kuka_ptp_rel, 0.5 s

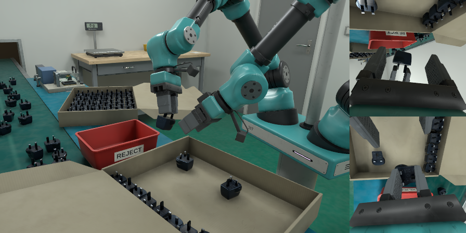R joints -25 44 88 5 41 74, 661 37 218, 10 44 -89, 79 51 34, 27. L joints -13 30 124 -16 -12 -36, 621 111 191, 58 -45 -68, 77 58 28, 78. Camera 960 710 464, -40 -85 -34, -91 42 3

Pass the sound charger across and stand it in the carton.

R: GRIP(0.0)
L: PTP_REL {A1 -0.01, A2 0.68, A3 -0.10, A4 -2.23, A5 -1.42, A6 -2.63}
